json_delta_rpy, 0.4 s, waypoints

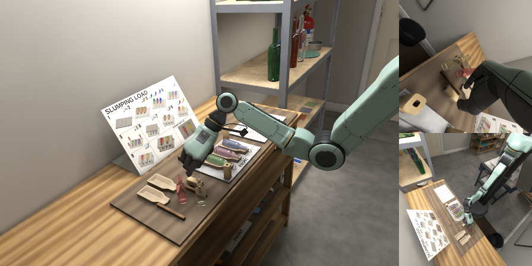R 686 128 86, 41 -4 -91, 9 100 0, 20, tips 19 29 148, 20 84 150, 8 52 90, -13 48 80. Base. Camera 219 786 697, 47 -73 -50, -86 -49 -10

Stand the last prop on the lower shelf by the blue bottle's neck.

{"arm": {"position": {"x": -3.4, "y": -6.7, "z": -44.4}, "rotation": {"roll": 0.0, "pitch": 0.0, "yaw": -0.1}, "thumb": {"thumb_x": -0.1, "thumb_y": 0.1, "thumb_z": 0.0}, "index": {"index_x": 0.4, "index_y": 0.5, "index_z": 0.0}, "middle": {"middle_x": -0.2, "middle_y": 0.2, "middle_z": 0.3}, "ring": {"ring_x": 0.0, "ring_y": 0.0, "ring_z": 0.1}}}
